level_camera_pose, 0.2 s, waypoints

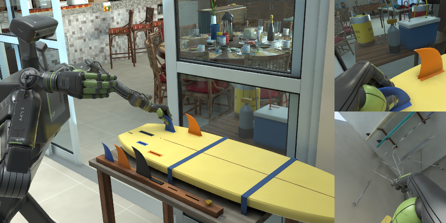R -191 275 1097, 90 13 42, 44 -11 -89, 96, tips 15 -12 123, 21 106 124, 4 106 125, -13 107 122, -28 104 102. L -27 762 1973, 44 84 -30, -74 16 -65, 0, tips 16 -39 123, 21 -53 126, 3 -51 124, -12 -47 121, -28 -50 110. Base. Camera 1630, -2 33 94, 100 5 0
R452569524590513542544489411096t500500500i500500500m500500500r500500500l500500500 L493690743544584470426516435000t500500500i500500500m500500500r500500500l500500500 B500500500

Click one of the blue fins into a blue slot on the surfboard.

L494689744545584470426516434000t501500500i500501500m500501500r500501500
